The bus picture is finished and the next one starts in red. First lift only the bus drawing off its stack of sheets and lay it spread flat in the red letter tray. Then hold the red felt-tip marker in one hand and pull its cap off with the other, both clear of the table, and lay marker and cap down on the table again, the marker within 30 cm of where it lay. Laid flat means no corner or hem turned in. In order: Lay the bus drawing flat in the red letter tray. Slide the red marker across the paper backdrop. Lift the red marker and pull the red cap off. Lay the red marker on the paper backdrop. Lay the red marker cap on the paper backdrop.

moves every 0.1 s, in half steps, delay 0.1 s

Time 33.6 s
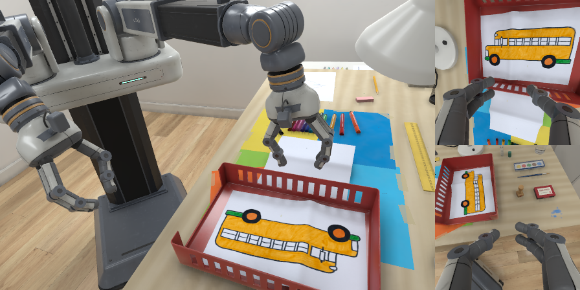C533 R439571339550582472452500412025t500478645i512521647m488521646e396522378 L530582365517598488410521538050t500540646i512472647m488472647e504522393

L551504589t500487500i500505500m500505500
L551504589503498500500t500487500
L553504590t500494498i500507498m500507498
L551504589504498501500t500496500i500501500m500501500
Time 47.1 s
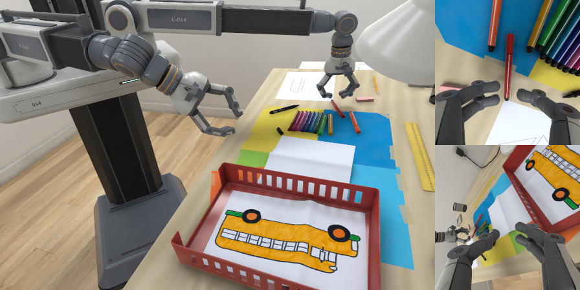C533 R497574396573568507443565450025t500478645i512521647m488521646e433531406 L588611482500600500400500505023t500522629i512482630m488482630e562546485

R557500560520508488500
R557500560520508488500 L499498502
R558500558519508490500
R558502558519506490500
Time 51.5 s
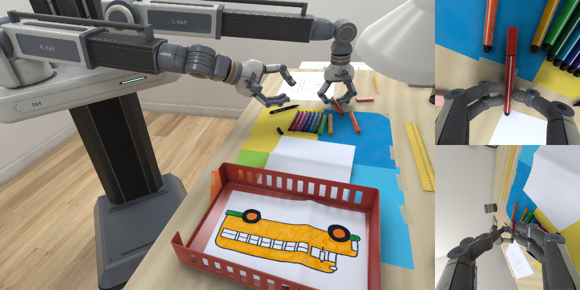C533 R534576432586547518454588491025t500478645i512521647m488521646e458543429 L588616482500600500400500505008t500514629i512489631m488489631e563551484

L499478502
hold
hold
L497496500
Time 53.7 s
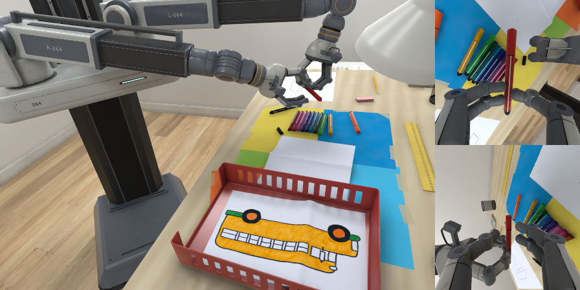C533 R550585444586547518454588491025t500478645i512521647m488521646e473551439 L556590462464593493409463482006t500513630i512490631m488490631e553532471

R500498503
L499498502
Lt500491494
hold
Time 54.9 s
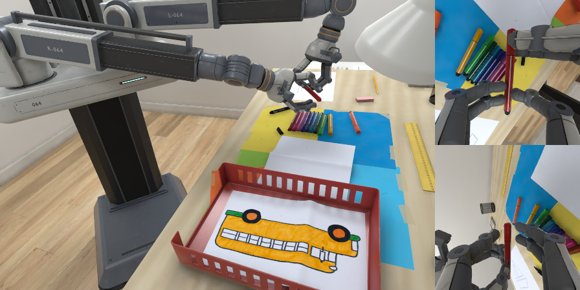C533 R556588443587547516454588491025t500478645i512521647m488521646e479554439 L556590462463593493409463482006t500513630i512490631m488490631e553532471

R502498501
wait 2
Rt500504500i500496500m500496500
Ri500495500
Rt500504500i500495500m500495500
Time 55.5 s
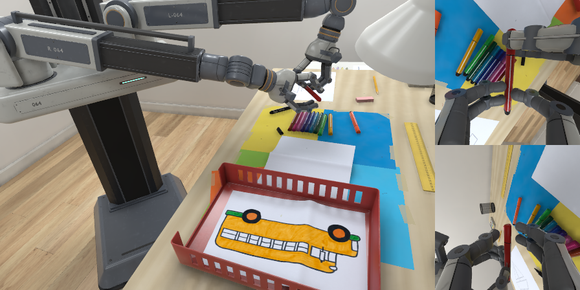C533 R557589443587547516454588491024t500479645i512520647m488520646e480555439 L556590462463593493409463482006t500513630i512490631m488490631e553532471

Rt500504500i500495500m500495500
Rt500504500i500495500m500495500
Rt500504500i500495500m500495500
Rt500504500i500495500m500495500
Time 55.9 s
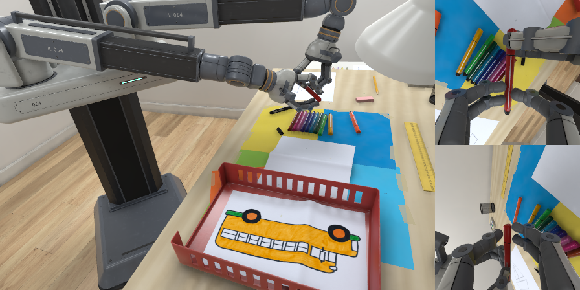C533 R557589443587547516454588491013t500484645i512514647m488514646e480555439 L556590462463593493409463482006t500513630i512490631m488490631e553532471

Rt500499500i500500499m500495500
Rt500502499i500497499m500499499
Rt500507497i500494498m500496498
Rt500511496i500492497m500494497
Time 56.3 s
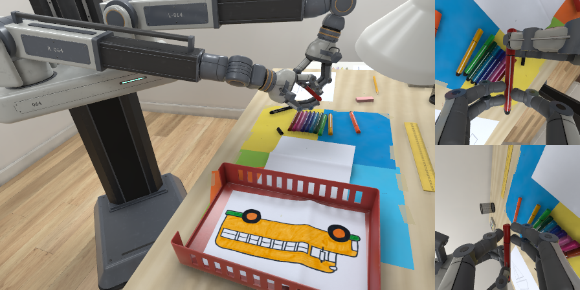C533 R557589443587547516454588491010t500485646i512513647m488511647e480555439 L556590462463593493409463482006t500513630i512490631m488490631e553531471

Rt500511496i500491497m500493497
Rm500492497
hold
hold
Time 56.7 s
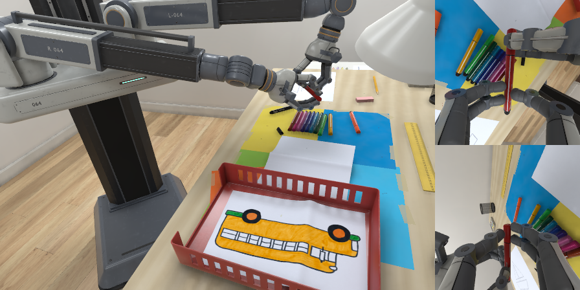C533 R557589443587547516454588491007t500487645i512512647m488511646e480555439 L556590462463593493409463482006t500513630i512490631m488490631e553532471

Lt500496497i500504498m500503498
Lt500500501i500501500m500501500
Lt500502500i500499500m500498500
Lt500503500i500497500m500497500
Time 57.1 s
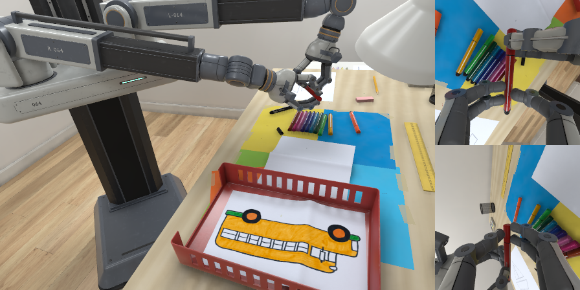C533 R557589443587547516454588491007t500487645i512512647m488511646e480555439 L556590462463593493409463482006t500513630i512490632m488490631e553532471

Lt500505500i500495500m500495500
Li500494500m500494500
Li500496499m500496499
Lt500500499
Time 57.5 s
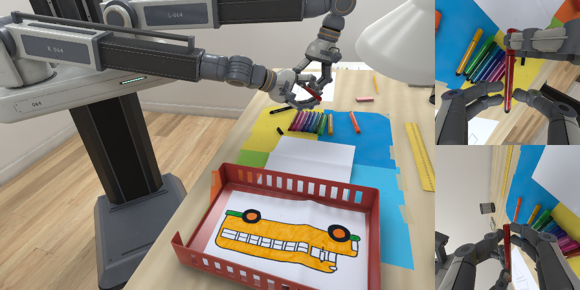C533 R557589443587547516454588491007t500487645i512511647m488511646e480555439 L556590462463593493409463482015t500518630i512486632m488485631e553532471

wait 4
L498498499
L497500497
L495502496
L497502495
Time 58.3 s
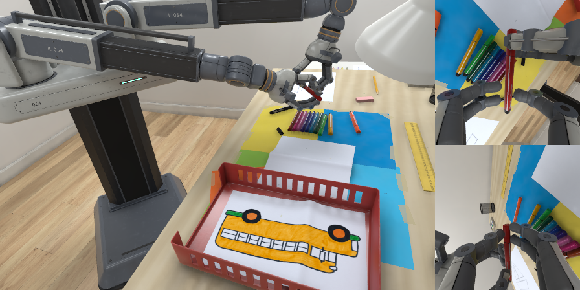C533 R557589443587547516454588491007t500487645i512511647m488511646e480555439 L556591461463593493409463482017t500518629i512484631m488483630e553532471

L498502496
hold
hold
L497496500
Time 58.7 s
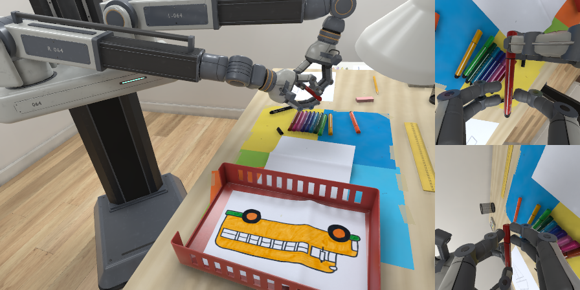C533 R557589443587547516454588491007t500487645i512511647m488511646e480555439 L556591461463593493409463482017t500518629i512484631m488483630e553533470

hold
Rt500516492i500488495m500488495 Lt500494500i500505500m500505500
Rt500523488i500482492m500483492
Rt500524487i500482491 Li500505500m500505500
Ri500482491m500482491 Lt500497500i500505500m500505500
Lt500502500i500501500m500501500
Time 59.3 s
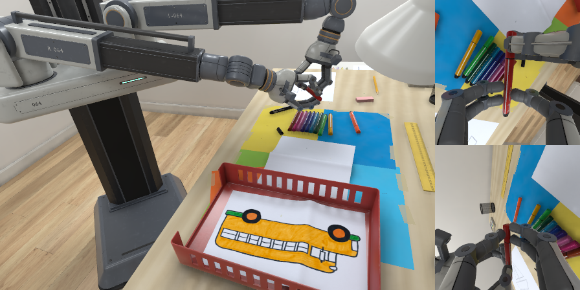C533 R557589443587547516454588491005t500488645i512510646m488510646e480555439 L556591461463593493409463482008t500513629i512488631m488487631e553533470

Lt500496497i500504498m500504498
Lt500495496i500504497m500504497
Lt500494496i500505497m500505497
Lt500494498m500504498
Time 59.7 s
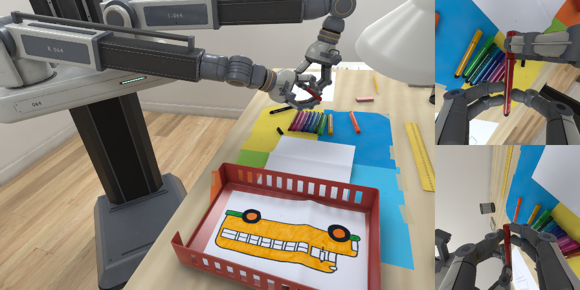C533 R557589443587547516454588491005t500489644i512510646m488510646e480555439 L556591461463593493409463482007t500513629i512489631m488489631e553532470

Lt500494497
Li500506497m500505497
Lt500493496m500506497
hold
Lt500492495i500507496m500507496
hold
R498496499 L497496503t500491495i500508496m500508496
R498496496
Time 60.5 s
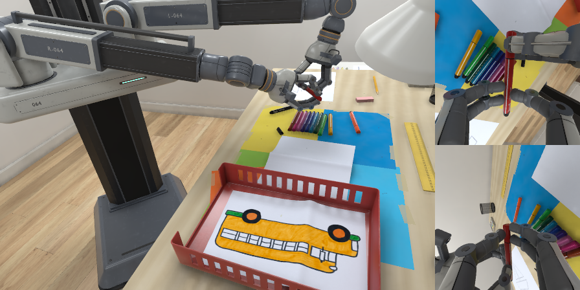C533 R557589443587547516454588491005t500489644i512510646m488510646e480555439 L556591461463593493409463482007t500512629i512489631m488489631e553533470

R499496494 L498496506t500490494i500509495m500509495
R499496492 L496498507
R499496489 L497498510t500489493i500510494m500510494
R500496487 L495498512
R501496486 L497498513
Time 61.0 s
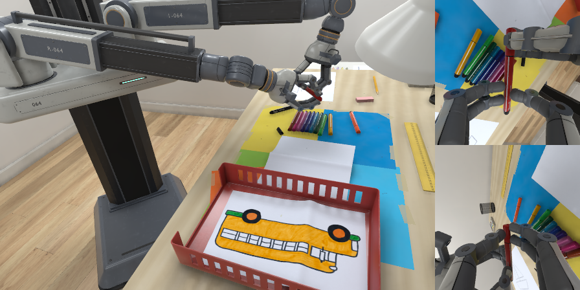C533 R557589443587547516454588491005t500489644i512510646m488510646e480555438 L556591461463593493409463482006t500512629i512489631m488489631e553532471

R501496486 L497498513t500488493i500512494m500511494
R499496486 L495496512
R499496489 L495496509t500487492i500512493m500512493
R499496489 L495496509
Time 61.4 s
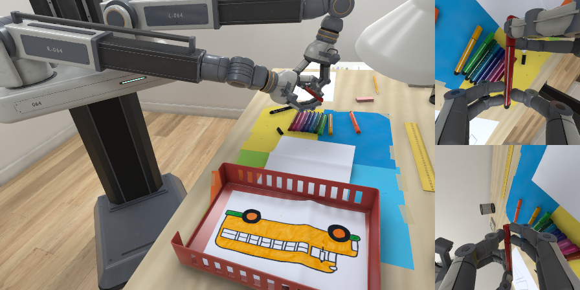C533 R557589441587547516454588491005t500489644i512510646m488510646e481555437 L555591463463593492409463482006t500512629i512489631m488489631e553532472

L496498507t500486491i500513491m500513492
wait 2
R499496492
R499496494 L497498503
R498496496 L499498502
R497496497
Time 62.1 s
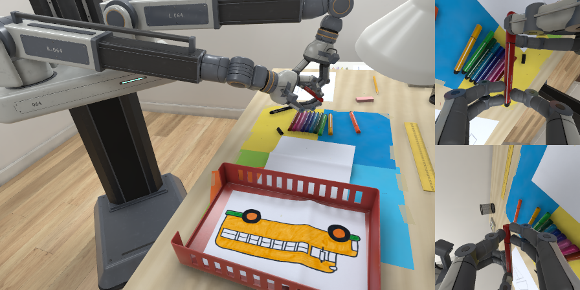C533 R557589441587547516454588491005t500489644i512510646m488511646e481555437 L555591463463593493409463482006t500512629i512489631m488489631e552532473

R497496500
hold
L497496500
hold
Rt500520490i500483493m500483492 Lt500487492i500513492m500512493
Rt500517492i500486494m500485494 Lt500489494i500511493m500510494
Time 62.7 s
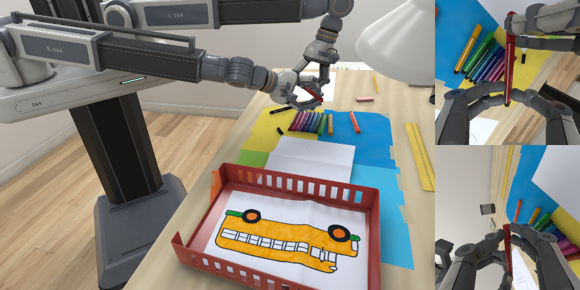C533 R557589441587547516454588491005t500489644i512510646m488511646e480555437 L555591463463593493409463482006t500512629i512489631m488489631e553532473

Rt500515493i500488495m500487494 Lt500491495i500510494m500509495
Rt500513494i500489495m500488494 Li500509494m500508495
Rt500512495i500490496m500489495 Lt500492496
Rt500511495i500491496 Lt500493496i500508495m500507496
Rt500510496m500490496
Ri500492497 Lt500495497i500506496m500505497
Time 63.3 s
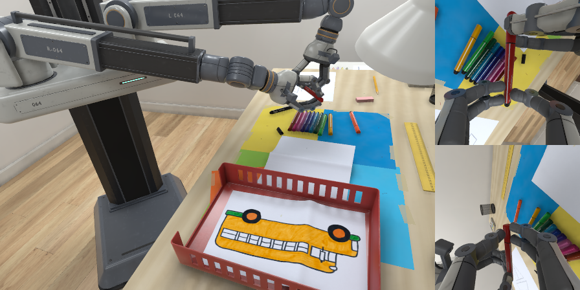C533 R557589441587547516454588491006t500488645i512511647m488511646e480555437 L555591463463593493409463482006t500512629i512489631m488489631e553532473

Rt500510496m500491496 Lt500498499i500502499m500502499
Lt500501500i500499500m500499500
Lt500502500i500498500m500498500
Rt500509496 Lt500504500i500496500m500496500
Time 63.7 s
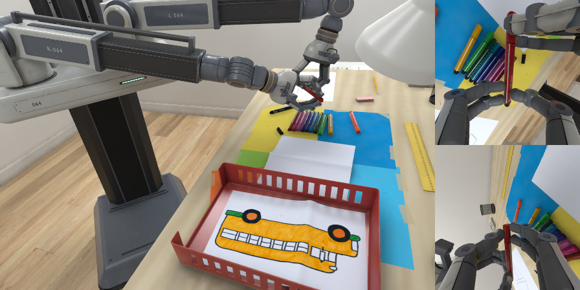C533 R557589441587547516454588491006t500488645i512511647m488511646e480555437 L555591463463593493409463482007t500513629i512489631m488489631e553532473

Rm500491497 Lt500505500i500495500m500495500
Lt500505500i500494500m500494500
Li500496499
hold
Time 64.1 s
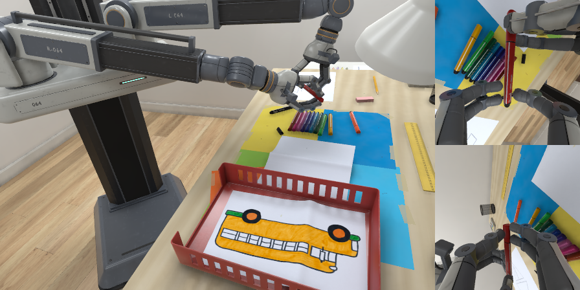C533 R557589441587547516454588491006t500487645i512511647m488511646e480555437 L555591463463593493409463482017t500518629i512484631m488484631e552532473

hold
Lm500500499
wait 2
L498498496
L498498490
L500500482
